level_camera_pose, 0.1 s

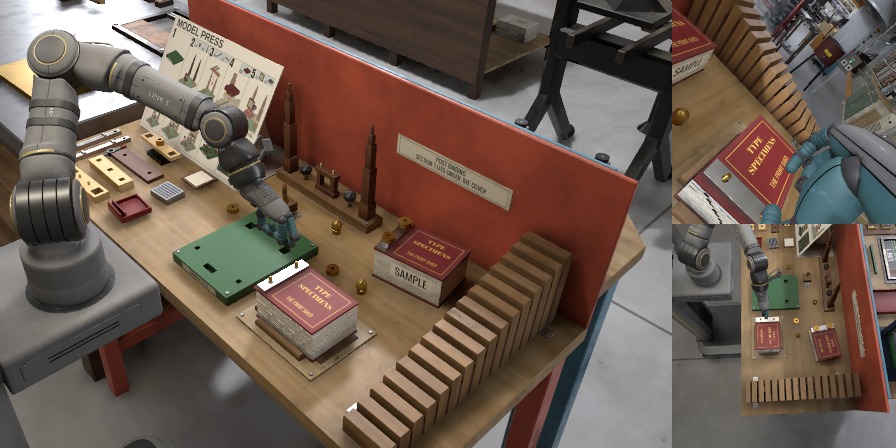R -83 733 922, 3 100 -1, 69 -2 -72, 21, tips 13 16 90, 13 63 92, 5 36 62. Base. Camera 1765, 2 60 80, 100 -3 0
R479683481503600499569498428021t500500500i500500500m500500500 B500500500

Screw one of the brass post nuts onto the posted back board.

R479683481503600499569498428039t501486512i501516512m499510526
